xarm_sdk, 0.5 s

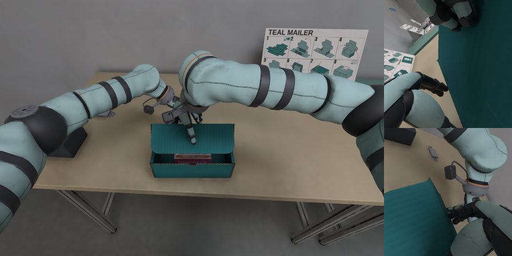R 465 18 176, -13 -7 -99, 89 44 -15, 81, tips 14 -11 103, 18 90 104, 3 90 105. L 587 22 73, -6 -8 -99, -8 99 -7, 81, tips 13 10 103, 17 -88 105, 3 -89 105. Base. Head 0 40. Camera 139 0 529, 68 0 -73, 0 -100 0
right.set_servo_cartesian([464.5, 18.4, 176.0, -171.3, 0.4, 116.3])
right.set_gripper_position(850)
right.move_thumb(13.5, -11.3, 102.7)
right.move_index(17.6, 89.6, 103.8)
right.move_middle(3.4, 89.9, 105.3)
left.set_servo_cartesian([586.7, 22.2, 73.3, -175.9, -4.0, -175.7])
left.set_gripper_position(850)
left.move_thumb(12.6, 10.4, 103.0)
left.move_index(17.5, -88.0, 104.6)
left.move_middle(3.4, -89.3, 105.4)
base.move(0.0, 0.0, 0.0)
head.move(0.1, 40.1)

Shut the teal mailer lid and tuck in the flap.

right.set_servo_cartesian([464.7, 27.7, 158.7, -183.5, 9.3, 127.6])
right.move_thumb(11.6, -9.4, 103.4)
right.move_middle(3.9, 90.0, 105.1)
left.set_servo_cartesian([587.0, 22.5, 73.2, -175.8, -4.0, -175.7])
left.move_thumb(13.4, 9.8, 103.1)
left.move_index(17.5, -89.0, 104.6)
left.move_middle(3.4, -89.4, 105.4)
